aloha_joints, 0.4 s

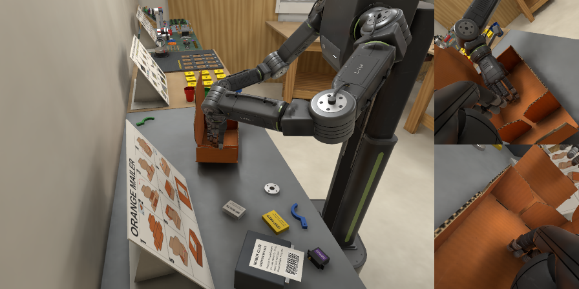R joints 32 15 -46 71 62 -61 -55, 497 -21 814, 1 1 -100, 16 99 1, 81, tips 12 -11 103, 18 89 104, 3 90 105, -11 90 102, -24 88 86. L joints 53 50 -65 89 99 -65 -62, 494 189 946, 0 1 -100, -3 100 1, 81, tips 12 9 104, 17 -88 105, 3 -88 105, -10 -88 103, -23 -85 87. Torso joints 820. Base. Camera 496 975 1463, 1 -82 -57, -100 -1 -1
[0.924, 0.870, -1.132, 1.551, 1.724, -1.138, -1.083, 1.00, 0.012, 0.009, 0.104, 0.017, -0.088, 0.105, 0.003, -0.088, 0.105, -0.010, -0.088, 0.103, -0.023, -0.085, 0.087, 0.554, 0.264, -0.796, 1.235, 1.081, -1.066, -0.966, 1.00, 0.012, -0.011, 0.103, 0.018, 0.089, 0.104, 0.003, 0.090, 0.105, -0.011, 0.090, 0.102, -0.024, 0.088, 0.086, 0.820, 0.000, 0.000, 0.000]

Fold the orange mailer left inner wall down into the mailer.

[0.757, 0.966, -1.000, 1.532, 1.941, -0.972, -1.177, 0.85, 0.013, 0.000, 0.105, 0.017, -0.082, 0.106, 0.003, -0.085, 0.105, -0.010, -0.082, 0.102, -0.023, -0.082, 0.089, 0.570, 0.244, -0.818, 1.189, 1.048, -1.075, -0.950, 1.00, 0.013, -0.010, 0.104, 0.018, 0.088, 0.105, 0.001, 0.091, 0.107, -0.011, 0.089, 0.102, -0.023, 0.088, 0.085, 0.820, 0.000, 0.000, 0.000]
